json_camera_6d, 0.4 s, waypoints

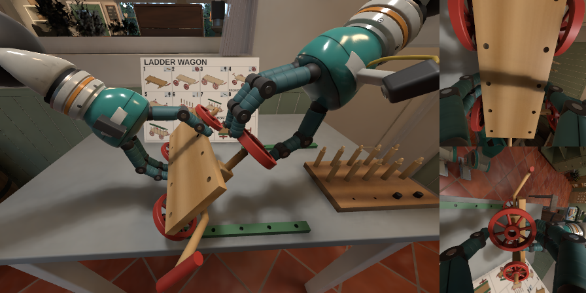R 51 -8 201, -68 67 28, -69 -48 -54, 72, tips 0 -46 146, 12 42 146, -12 42 147. L -68 11 279, 68 47 56, 68 -68 -26, 98, tips 0 59 146, 12 -56 147, -12 -56 147. Base. Head -3 36. Camera 1050, 0 -81 -58
{"right": {"position": [0.051, -0.008, 0.201], "rotation": [0.226, 0.567, -0.792, -0.693, -0.478, -0.540], "gripper": 0.072, "thumb": [0.000, -0.046, 0.146], "index": [0.012, 0.042, 0.146], "middle": [-0.012, 0.042, 0.147]}, "left": {"position": [-0.068, 0.011, 0.279], "rotation": [-0.258, -0.559, 0.788, 0.682, -0.683, -0.261], "gripper": 0.098, "thumb": [0.000, 0.059, 0.146], "index": [0.012, -0.056, 0.147], "middle": [-0.012, -0.056, 0.147]}, "base": [0.000, 0.000, 0.000], "head": [-0.051, 0.620]}

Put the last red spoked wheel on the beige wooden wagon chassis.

{"right": {"position": [0.039, 0.003, 0.204], "rotation": [0.228, 0.565, -0.793, -0.694, -0.477, -0.539], "gripper": 0.057, "thumb": [0.000, -0.018, 0.141], "index": [0.012, 0.018, 0.142], "middle": [-0.012, 0.018, 0.142]}, "left": {"position": [-0.068, 0.010, 0.278], "rotation": [-0.258, -0.560, 0.788, 0.681, -0.683, -0.263], "gripper": 0.083, "thumb": [0.000, 0.034, 0.146], "index": [0.012, -0.034, 0.147], "middle": [-0.012, -0.034, 0.147]}, "base": [0.000, 0.000, 0.000], "head": [-0.053, 0.619]}
